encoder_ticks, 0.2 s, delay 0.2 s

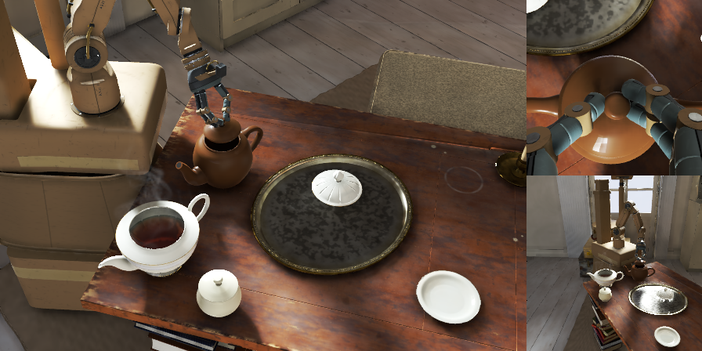R joints -20 17 141 108 -40 55, 339 -26 601, 42 -45 -79, -66 -75 8, 12, tips 0 -13 122, 10 12 123, -10 14 124. Torso joints 110. Camera 482 -1122 1543, -3 70 -71, 100 6 1
1825,2246,3649,3278,1598,2674,12,0,-13,122,10,12,123,-10,14,124,110

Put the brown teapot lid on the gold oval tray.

1911,2276,3556,3297,1628,2541,0,0,-1,117,10,5,120,-10,3,121,110
